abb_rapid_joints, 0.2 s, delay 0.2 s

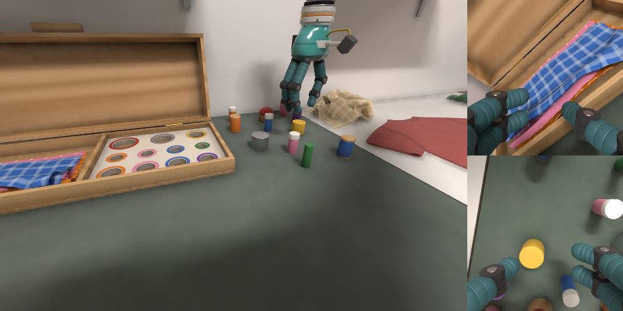R joints 77 75 -51 90 86 -90 -71, 535 -364 83, -1 -1 -100, -23 97 -1, 47, tips 0 -33 146, 12 32 147, -12 32 147. L joints 15 3 8 140 11 -70 39, 485 243 84, 88 -10 -47, -41 -66 -63, 29, tips 0 24 145, 12 -23 147, -12 -23 147. Torso joints 414. Base. Head -24 30. Camera 183 -37 209, 79 -35 -50, -41 -91 0
T_ROB_R: MoveAbsJ [76.7,75.0,-51.5,89.8,85.5,-89.7,-71.4], vmax, fine, tool0;
T_ROB_R: g_MoveTo 47.4;
T_ROB_R: Set_thumb [0.0,-32.7,145.5];
T_ROB_R: Set_index [11.5,31.9,146.7];
T_ROB_R: Set_middle [-11.5,31.8,146.8];
T_ROB_L: MoveAbsJ [14.7,3.4,8.3,139.5,11.0,-69.5,39.2], vmax, fine, tool0;
T_ROB_L: g_MoveTo 29.2;
T_ROB_L: Set_thumb [0.0,23.7,145.4];
T_ROB_L: Set_index [11.5,-22.6,146.6];
T_ROB_L: Set_middle [-11.5,-22.6,146.7];
Set_torso [414.0];
Set_base [0.0,0.0,0.0];
Set_head [-23.9,30.0];

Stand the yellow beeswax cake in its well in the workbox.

T_ROB_R: MoveAbsJ [76.7,74.6,-51.6,86.0,84.9,-89.3,-75.1], vmax, fine, tool0;
T_ROB_R: g_MoveTo 47.7;
T_ROB_R: Set_thumb [0.0,-32.6,145.5];
T_ROB_R: Set_index [11.5,31.3,146.6];
T_ROB_R: Set_middle [-11.5,31.9,146.7];
T_ROB_L: g_MoveTo 29.8;
T_ROB_L: Set_thumb [0.0,23.8,145.4];
T_ROB_L: Set_index [11.5,-23.5,146.8];
T_ROB_L: Set_middle [-11.5,-22.9,146.2];
Set_base [0.2,-0.1,0.0];
